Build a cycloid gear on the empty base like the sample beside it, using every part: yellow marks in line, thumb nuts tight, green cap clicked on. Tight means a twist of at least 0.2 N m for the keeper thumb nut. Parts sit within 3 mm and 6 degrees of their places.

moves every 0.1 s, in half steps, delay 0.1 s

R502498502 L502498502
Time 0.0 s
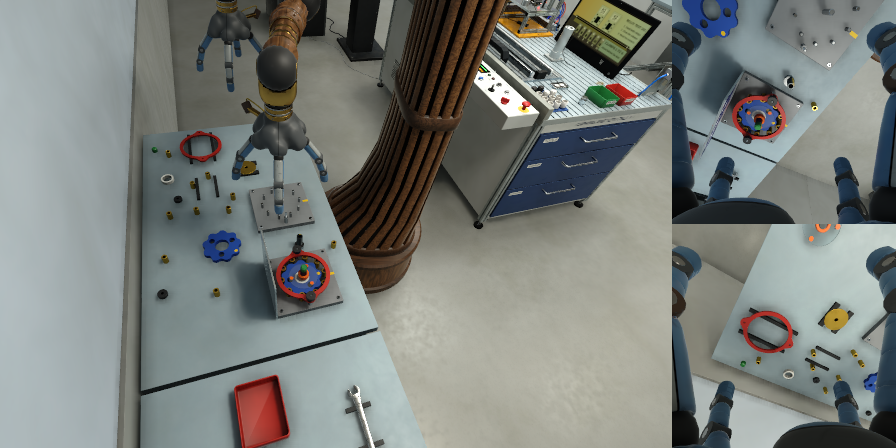C550 R429659541500600500507500400195t500390679i609500679m500609679r391500679e471593637 L478663423500600500493500600195t500610679i610500679m500390679r390500679e484597526

B500502501
B501507505
B502515509
B502523513
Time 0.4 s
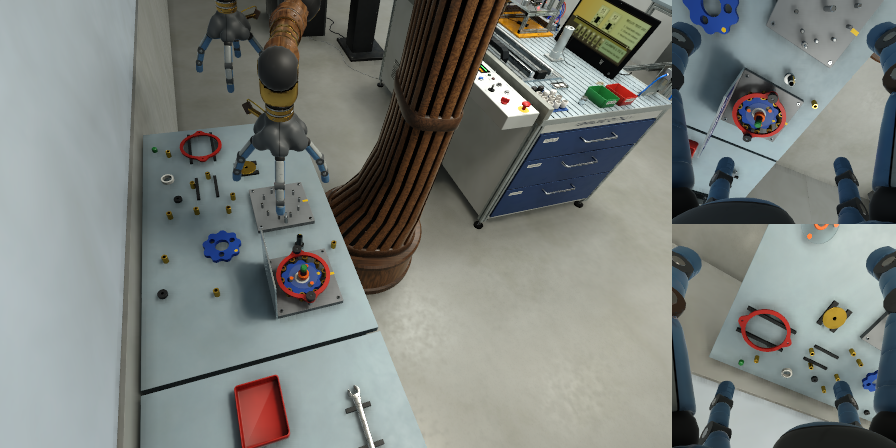C550 R429659538500600500508500400195t500390679i609500679m500609679r391500679e470593635 L480662421500600500492500600195t500610679i610500679m500390679r390500679e484597525

R503500492 B503530518
B504536523
B504541526
B504546528
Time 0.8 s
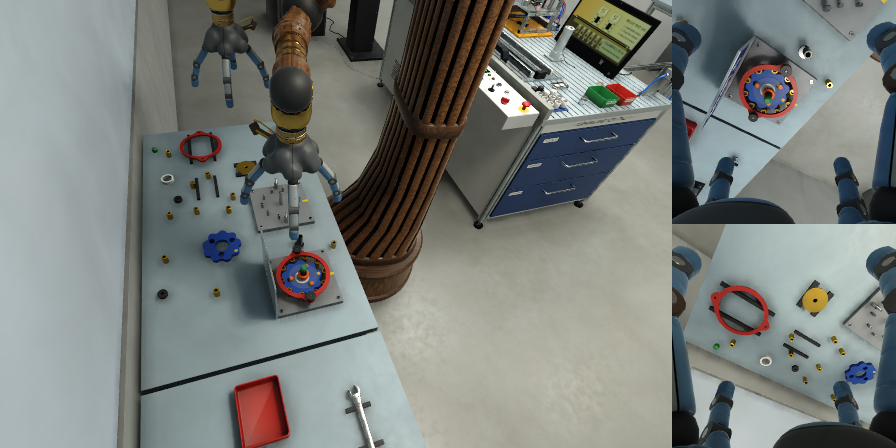C550 R431659515500600500514500401195t500390679i609500679m500609679r391500679e467593616 L489663401500600500486500599195t500610679i610500679m500390679r390500679e487597507

B505551531
B505554534
B505557535
B505559536
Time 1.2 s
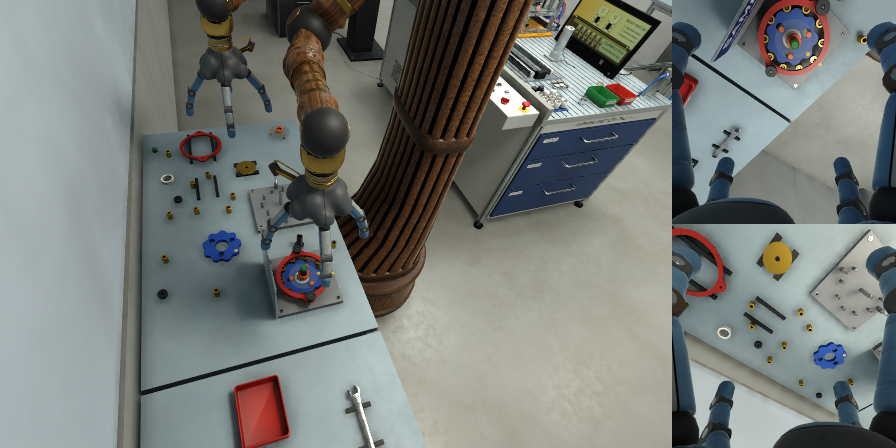C550 R437659479500600500523500403195t500390679i609500679m500609679r391500679e463593584 L505663370500600500477500597195t500610679i610500679m500390679r390500679e493597478

B505559537
B505558537
B505558535
B505556534
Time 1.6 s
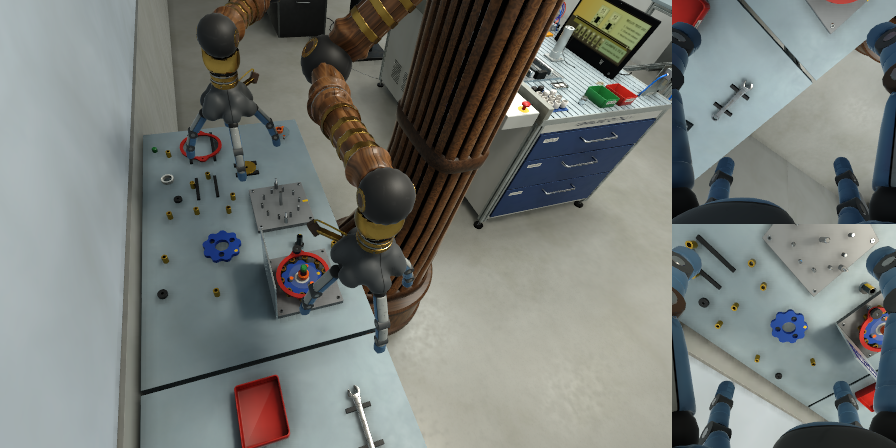C550 R449659437500600500534500406195t500390679i609500679m500609679r391500679e462593546 L528663337500600500466500594195t500610679i610500679m500390679r390500679e504597443

B504552532
B504547530
B504542527
B504537523
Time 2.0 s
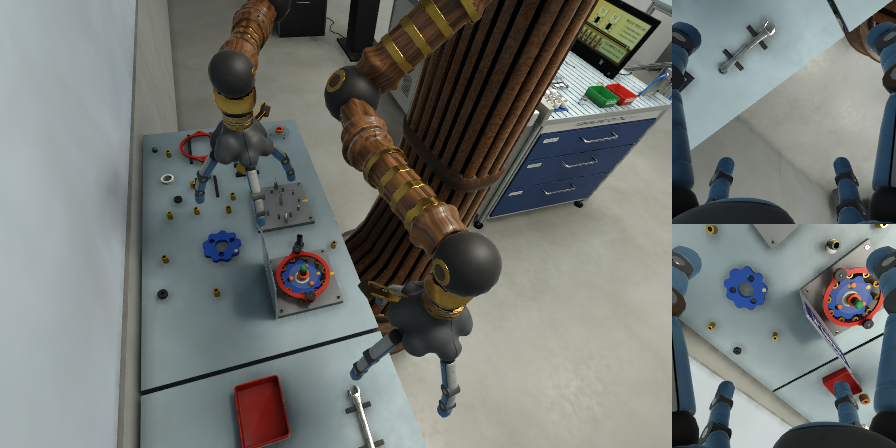C550 R462659404500600501543500410195t500390679i609500679m500609679r391500679e465594512 L551663312500600501457499590195t500610679i610500679m500390679r390500679e517597414

B503531519
B503525515
B502517511
B501510506
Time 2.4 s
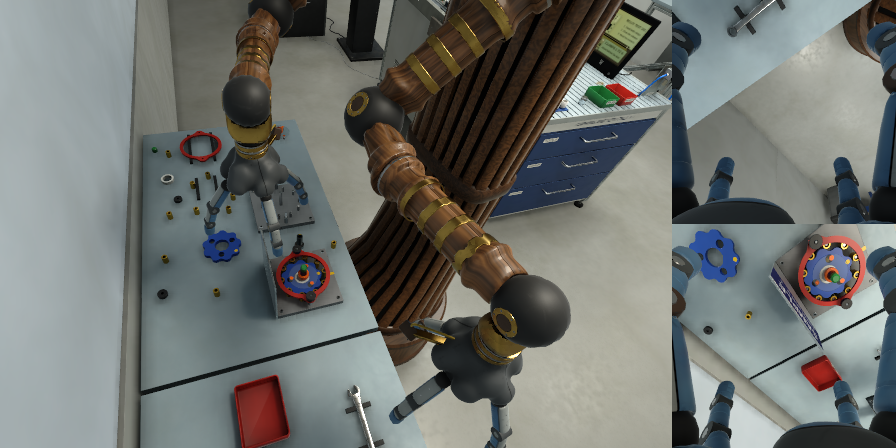C550 R471659385500600501548500412195t500390679i609500679m500609679r391500679e468594491 L565663298500600500452499588195t500610679i610500679m500390679r390500679e526597397

hold
hold
hold
hold
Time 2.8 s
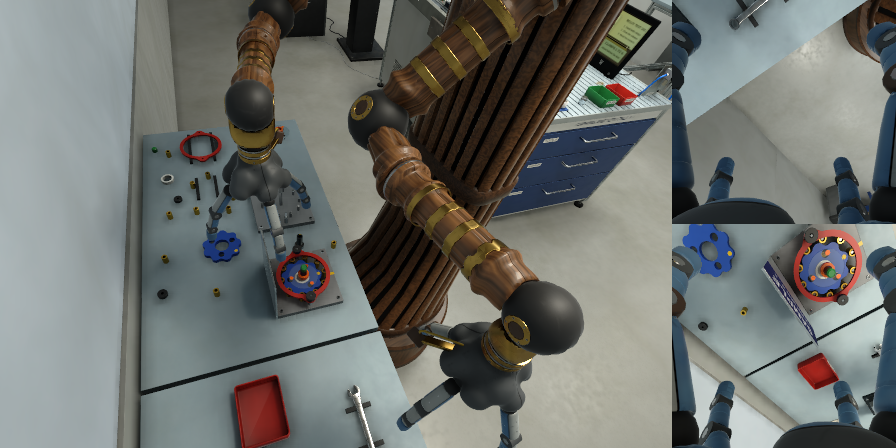C550 R472659384500600500548500412195t500390679i609500679m500609679r391500679e469594488 L566663297500600500452500587195t500610679i610500679m500390679r390500679e528597394

hold
hold
hold
hold
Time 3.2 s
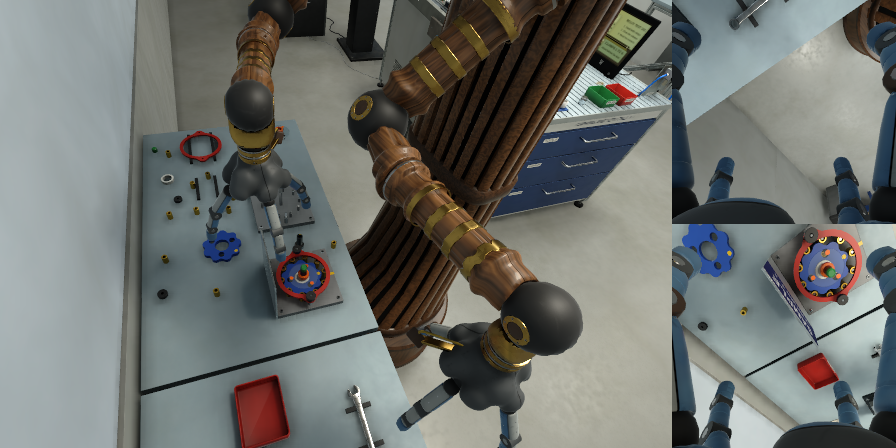C550 R472659383500600500548500412195t500390679i609500679m500609679r391500679e469593487 L567663297500600500452500587195t500610679i610500679m500390679r390500679e528597393

hold
R499470508t500502500i499500500m500499500r501500500 L508476503500498500500
R498440514500502500500t500507500i493500500m500493500r507500500 L518452499500496500500
R493418531t500512500i488500500m500488500r512500500 L529428494500492500500
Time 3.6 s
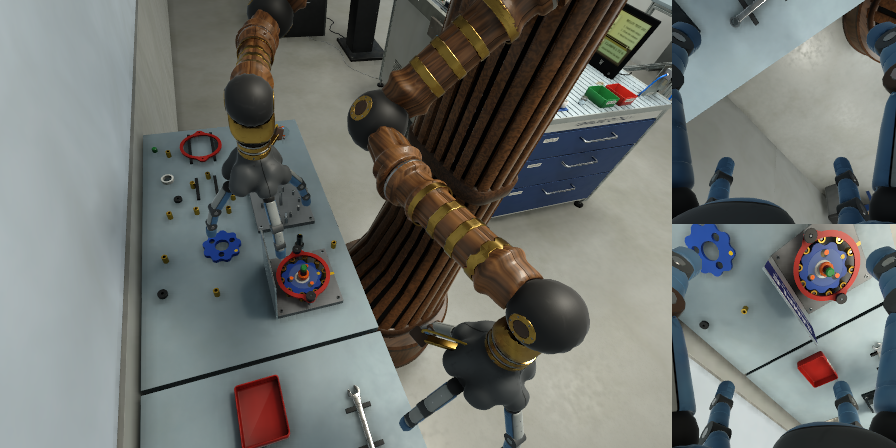C550 R472655384500600500548500412195t500392679i608500679m500609679r391500679e469593488 L568660297500600500451500587195t500610679i610500679m500390679r390500679e528596393

R487412549500504500500t500511500i489500500m500489500r511500500e461470533 L538412491500488500500e471460451
R480420568500504500500t500508500i489500500m500489500r511500500e434444553 L543402494500486500500e459442437
R475436585502504498500t500505500i489500500m500489500r511500500e419422571 L543400494500484500500e471448437
R471454603502504498500t500504500i489500500m500489500r511500500e420414589 L549396495500482500500e487460435
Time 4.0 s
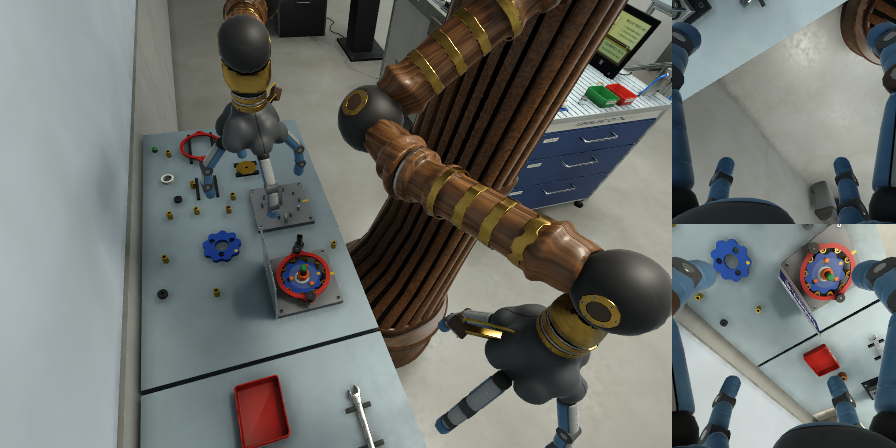C550 R469637395499600499546500411169t500405679i594500679m500594679r406500679e460587496 L576641294499600500443500582195t500610679i610500679m500390679r390500679e522589383

R467466614502506498500t500506500i489500500m500489500r511500500e447438603 L555392494500480498500e496462429
R466476620503506496500t500507500i489500500m500489500r511500500e469456613 L563392495500478498500e501460421
R468484623503506496500t500508500i489500500m500489500r511500500e479454616 L567392496500476500500
R466492622502506498500t500509500i489500500m500489500r511500500e497466619 L573396497500476500500
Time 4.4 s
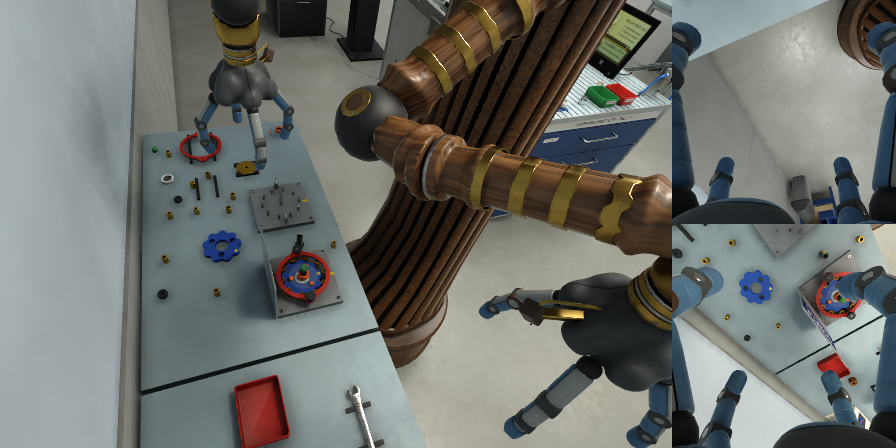C550 R461631419499600499542499409147t500413679i580500679m500580679r420500679e448573519 L588617293500600500431500572195t500610679i610500679m500390679r390500679e521580367

R466498622502506498500t500509500i489500500m500489500r511500500e515482619 L577400497502478498500
R466500622502506498500t500509500i488500500m500488500r512500500e525488617 L585406498502480498500e522438406
R466500620502508498500t500509500i488500500m500488500r512500500e532486614 L593414501500480500500e524424404
R466500620502508498500t500509500i488500500m500488500r512500500 L594430508500482500500e519410412
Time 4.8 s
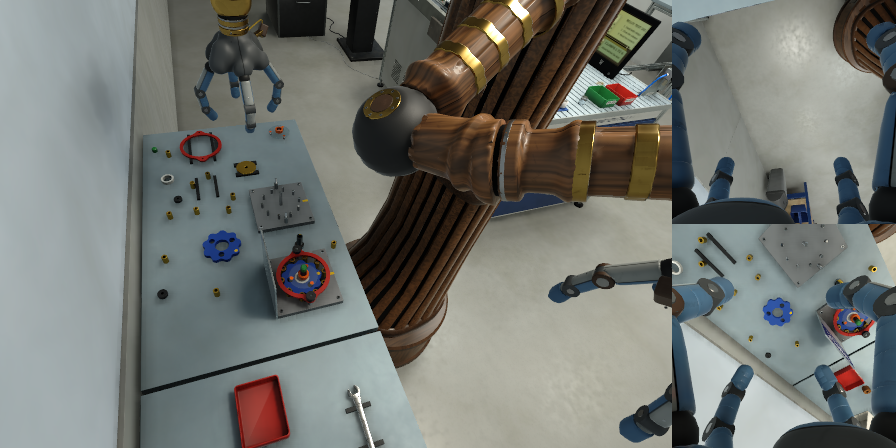C550 R454630445500600499538499407122t500424679i566500679m500566679r434500679e451568547 L605596292500600500420500560195t500610679i610500679m500390679r390500679e526569347

R466500622502506498500t500510500i488500500m500488500r512500500 L593448512500486498500e516394421
R466500622502506500500t500512500i488500500m500488500r512500500 L581468514500490498500e511400439
R466500620t500512500i494500500m500494500r506500500 L563484513500494498500e508424459
R467500616502504500500t500513500i495500500m500495500r505500500 L537494509e501456482
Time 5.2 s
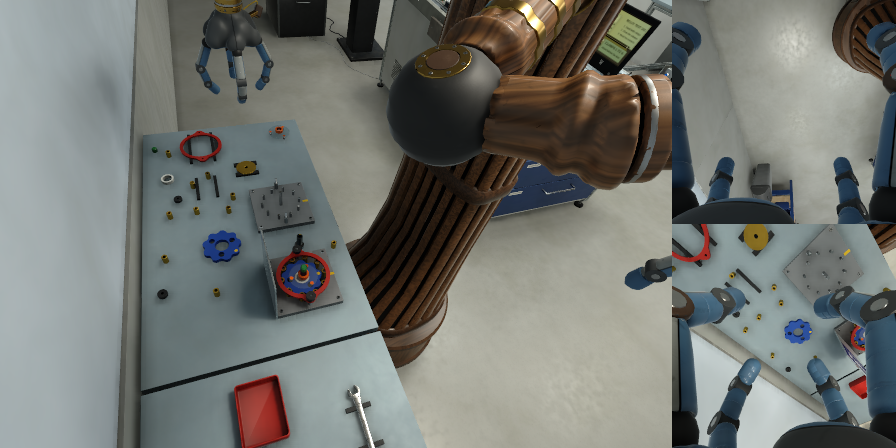C550 R446630472500600499533499406095t500438679i552500679m500552679r448500679e463564573 L623586294499600499415499552195t500610679i610500679m500390679r390500679e531547328

R470500607502504498500t500502499i497500499m500497499r503500499 Le496486499
R473500589502504498500t500508498i486500496m500486496r514500496 L502500500
R480500568t500504500i499500500m500499500r501500500
R490500541
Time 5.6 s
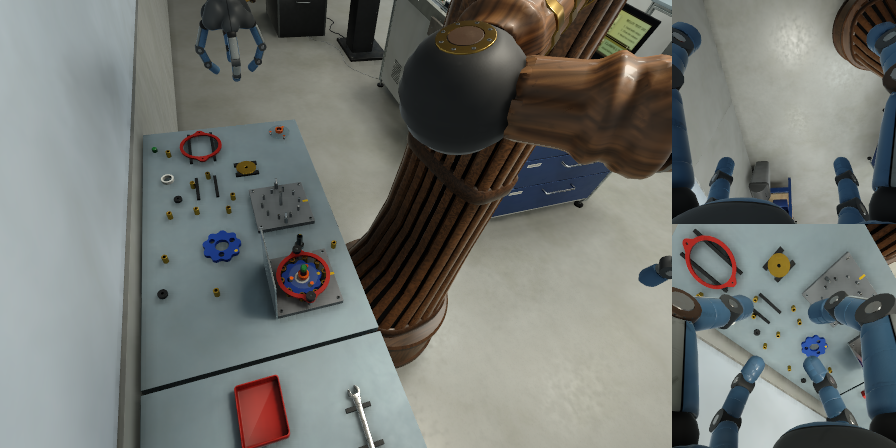C550 R440630493500600499531499405076t500448678i543500677m500543677r457500677e475559590 L626586295500600500415500552195t500610679i610500679m500390679r390500679e532541325

R498498516t500501501
Rt500502500
hold
hold
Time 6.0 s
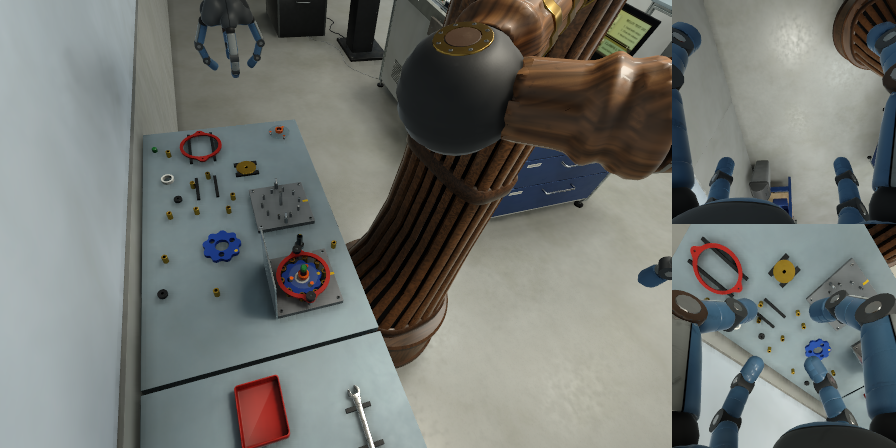C550 R439630497501600500531500405078t500451679i548500679m500548679r452500679e478557594 L626586294500600500415500552195t500610679i610500679m500390679r390500679e532541325

hold
L504498503
R504498503 L506498503
hold
L504500503
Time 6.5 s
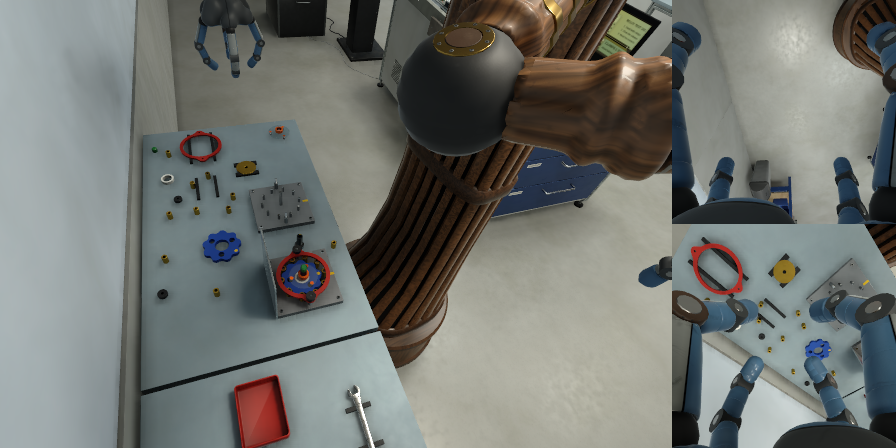C550 R439630497500600500531500405077t500451679i548500679m500548679r452500679e478557594 L627586295500600500415500552195t500610679i610500679m500390679r390500679e532541325

hold
hold
R504500501
R504504501 L504504501
R502512500e496514497 L504512501e495514503
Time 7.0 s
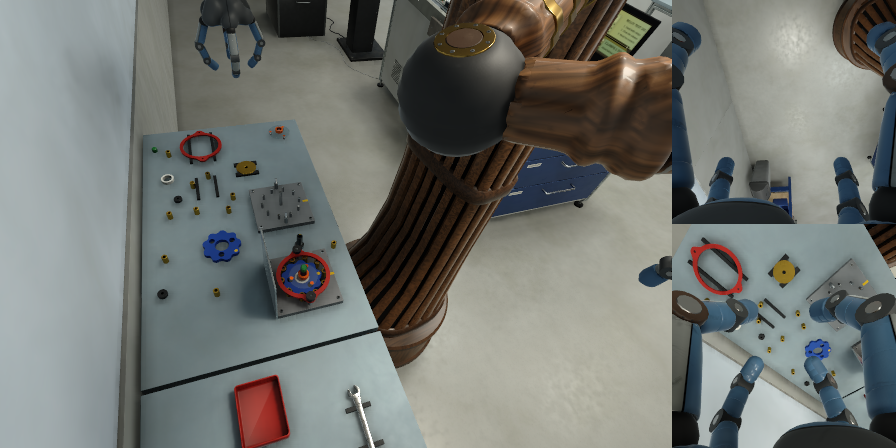C550 R439631497500600500531500405077t500451679i548500679m500548679r452500679e478557594 L627586295500600500415500552195t500610679i610500679m500390679r390500679e532541325

R502520502e496524497 L504522503e495524503
R502526502e496530497 L502528502e495532503
R502534500e496534497 L502534500e495536503
R502542500e496540497 L502542500e495542505
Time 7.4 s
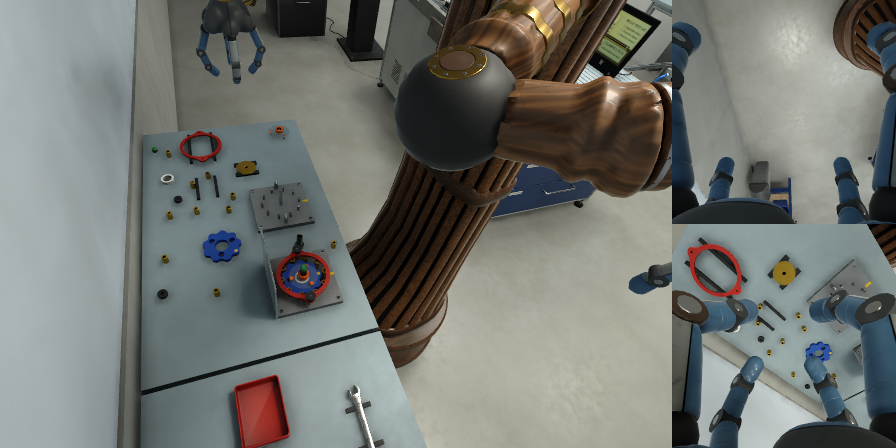C550 R439636497500600500531500405077t500451679i548500679m500548679r452500679e478561594 L627591295500600500415500552195t500610679i610500679m500390679r390500679e532546325

R502548500e499544496 L502548500e495546505
R504546501e499544496 L504546503e495544505
R504538501e498540498 L504540503e495540503
R504536503e496538497 L502536500e495538503
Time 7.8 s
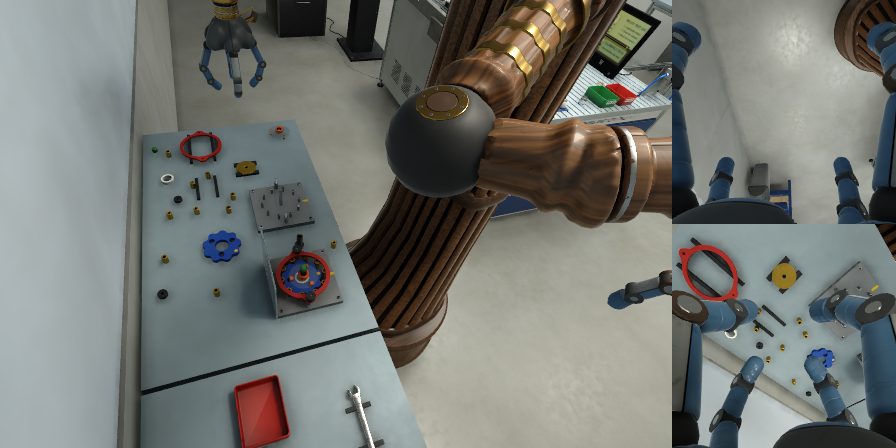C550 R439646497500600500531500405077t500451679i548500679m500548679r452500679e478571593 L627602295500600500415500552195t500610679i610500679m500390679r390500679e532555325

R502538502e496540497 L502536500e495540503
R502538500e496542497 L502540500e495542503
R502540500e496542497 L504542503e495542503
R502538500e496540497 L502538502e495542503
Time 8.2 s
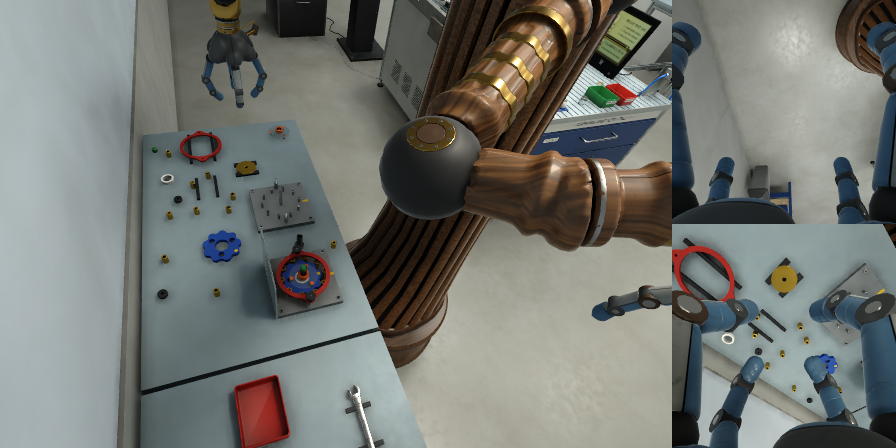C550 R439655497500600500531500405077t500451679i548500679m500548679r452500679e478579593 L627611295500600500415500552195t500610679i610500679m500390679r390500679e532564325

R502538500e496540497 L502538500e497542504
R502538500e496540497 L504540501e497540504
R504538501e496540497 L504538501e495538503
R504536501e496540497 L502536500e495538503
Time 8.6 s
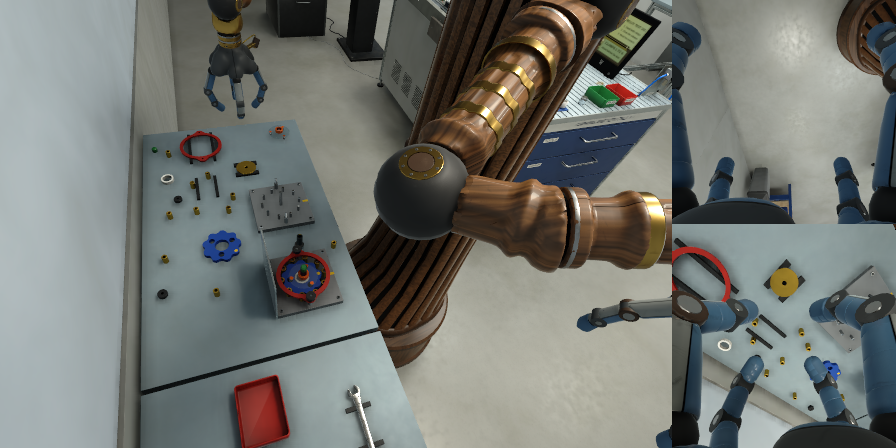C550 R439664497500600500531500405077t500451679i548500679m500548679r452500679e478588593 L627619295500600500415500552195t500610679i610500679m500390679r390500679e532573325

R502536502e496540497 L502536502e495540503
R502540502e496540497 L502540502e495542503
R502540502e496540497 L502540500e495542503
R502538500e496540497 L502538500e497540504
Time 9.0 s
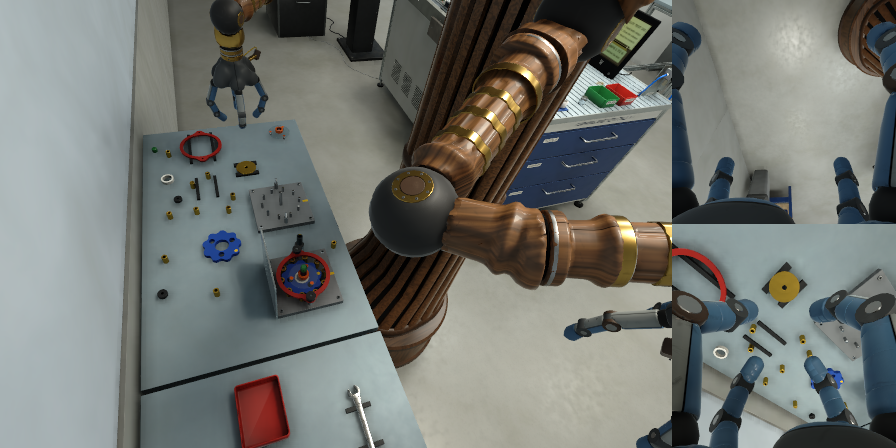C550 R439673497500600500531500405077t500451679i548500679m500548679r452500679e478597594 L627628295500600500415500552195t500610679i610500679m500390679r390500679e532582325

R502536500e496540497 L504538501e497538504
R502538500e496540497 L504540503e497540504
R502538500e496540497 L502538502e495540503
R502538500e496540497 L502538500e495542503
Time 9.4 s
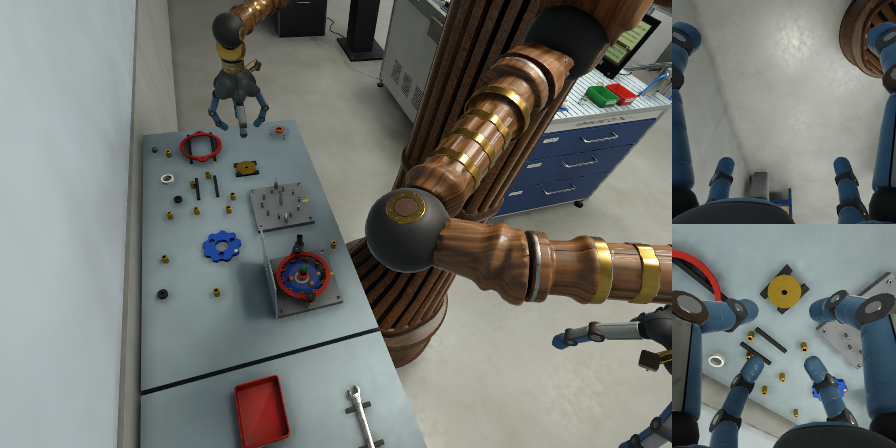C550 R439681497500600500531500405077t500451679i548500679m500548679r452500679e478606593 L627637295500600500415500552195t500610679i610500679m500390679r390500679e532590325

R502538500e498542498 L502540500e497542504
R502536502e498538498 L502538500e497538504
R502532502e496534497 L502534500e496534501
R502536500e496538497 L504536503e496538501
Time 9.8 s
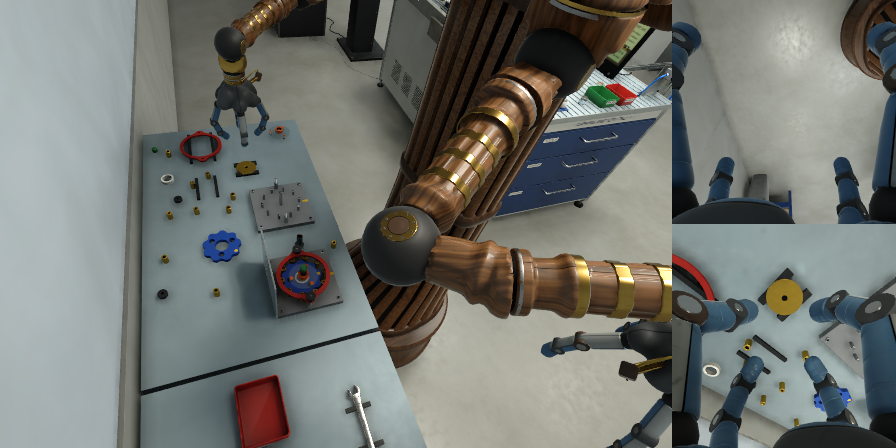C550 R439690497500600500531500405077t500451679i548500679m500548679r452500679e478614593 L627645295500600500415500552195t500610679i610500679m500390679r390500679e532599325

R502538500e496542497 L504538503e497542504
R502538500e496540497 L502538500e495540503
R502538500e496540497 L502540500e495540503
R502540500e498540498 L502540502e495542503
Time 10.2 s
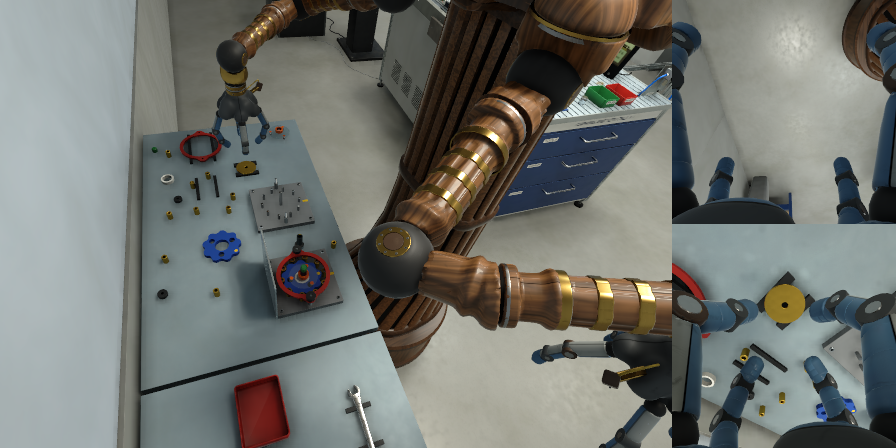C550 R439698497500600500531500405077t500451679i548500679m500548679r452500679e478623593 L627654295500600500415500552195t500610679i610500679m500390679r390500679e532608325

R502536500e498538498 L502536502e497540504
R502530502e496534499 L502530500e496534501
R502524502e494532499 L502524500e496530499
R502516500e496524499 L502516500e498522500
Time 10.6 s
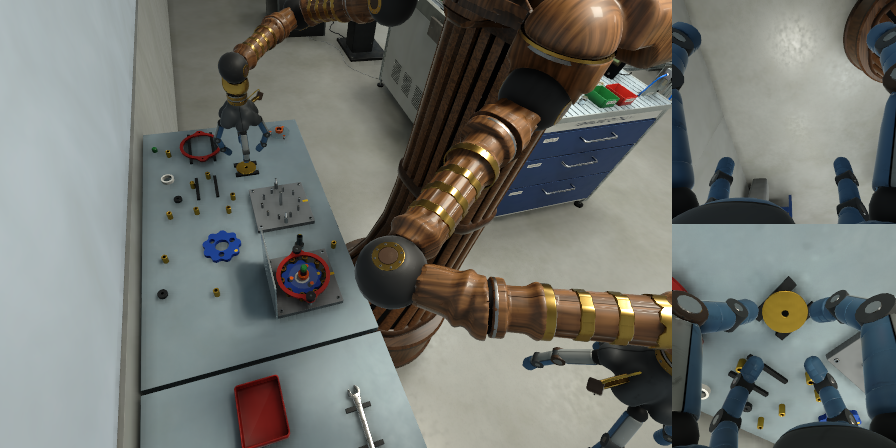C550 R439706497500600500531500405077t500451679i548500679m500548679r452500679e478631593 L627661295500600500415500552195t500610679i610500679m500390679r390500679e532616325

R502506500 L502508502
hold
L504502501
hold
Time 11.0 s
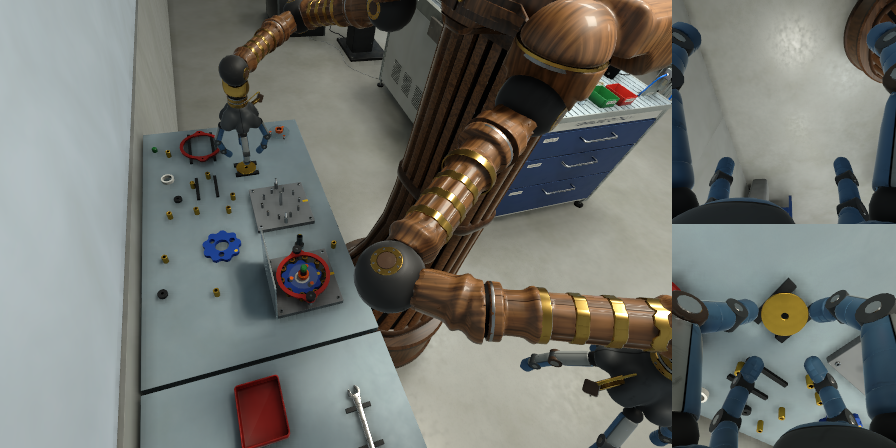C550 R439707497500600500531500405077t500451679i548500679m500548679r452500679e478634594 L627663295500600500415500552195t500610679i610500679m500390679r390500679e532619325

hold
R500504500
R502520498
R503538496
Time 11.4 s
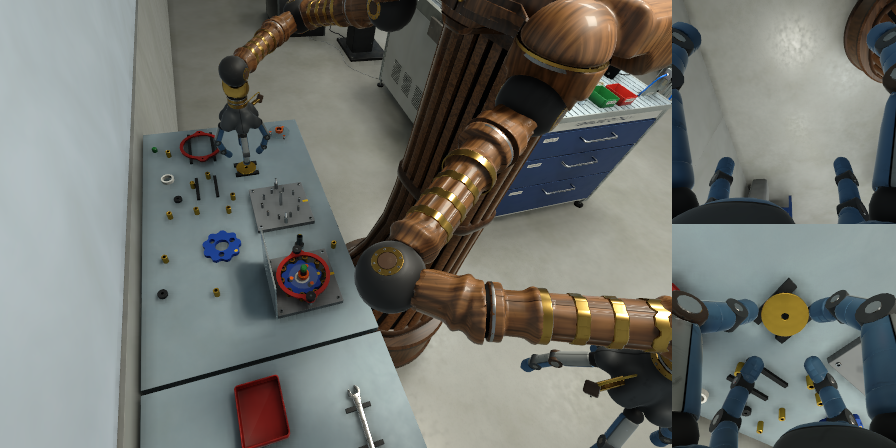C550 R439708497500600500531500405077t500451679i548500679m500548679r452500679e478634593 L627663295500600500415500552195t500610679i610500679m500390679r390500679e532619325

R503550496500502502500
R500552498
R502548500
R502538498
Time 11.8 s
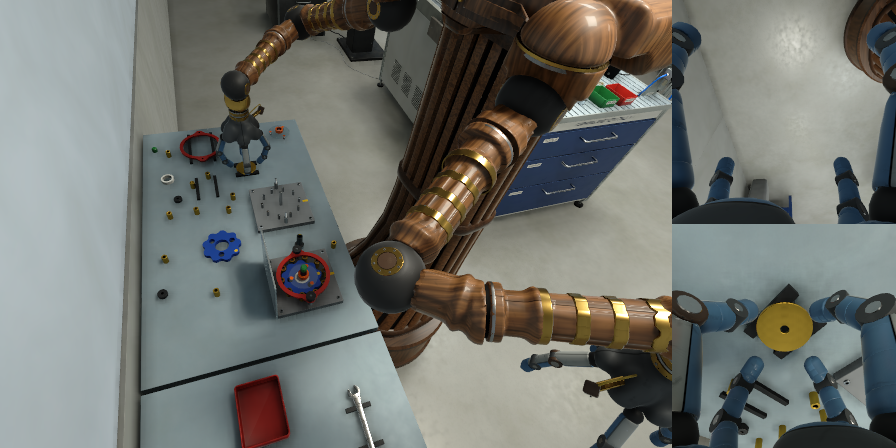C550 R439719496500600500530500405077t500451679i548500679m500548679r452500679e479639592 L627663295500600500415500552195t500610679i610500679m500390679r390500679e532619325

R502528500
R502518500
hold
R502510502m500501500
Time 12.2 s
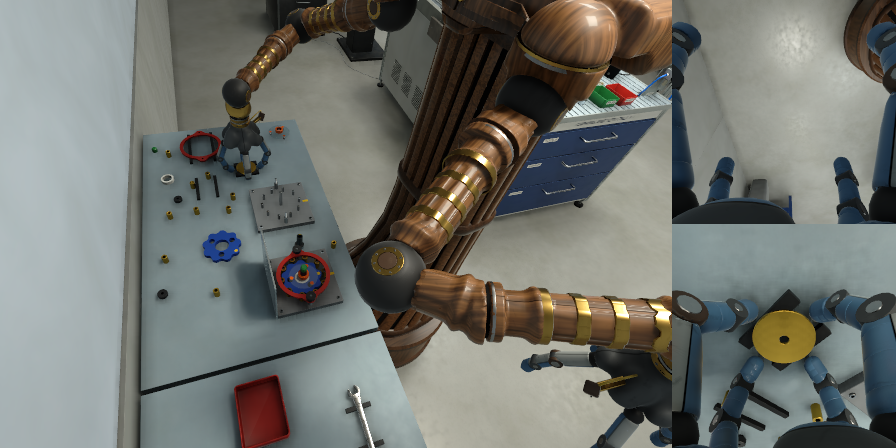C550 R439724496500600500530500405077t500451679i548500679m500548679r452500679e480641591 L627663295500600500415500552195t500610679i610500679m500390679r390500679e532619325

Rr499500500
Ri501500500
R502508502t500503500i498500500m500498500r502500500
R502504502t500505500i496500500m500496500r504500500
R504502503
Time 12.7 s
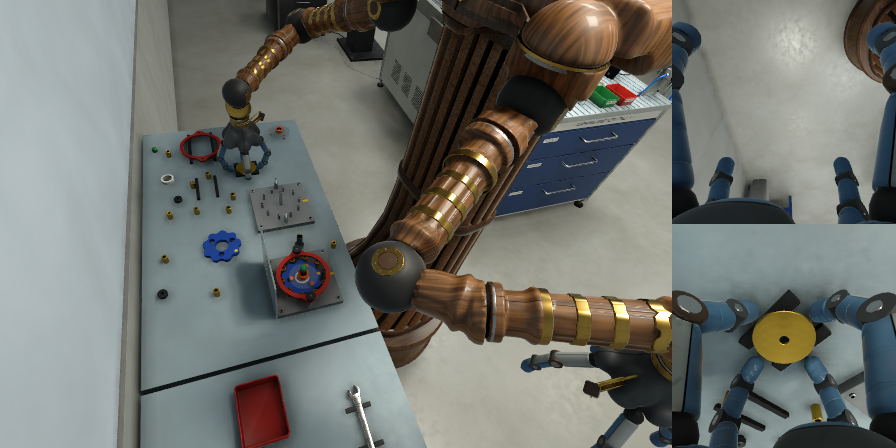C550 R439724496500600500530500405077t500452679i548500678m500548678r452500678e480641591 L627663294500600500415500552195t500610679i610500679m500390679r390500679e532619325

R504500503t500505500i496500500m500496500r504500500
Rt500505500i496500500m500496500r504500500
R502500500500502500500t500505500i496500500m500496500r504500500
Rt500499500i500500501m500496500r504500500
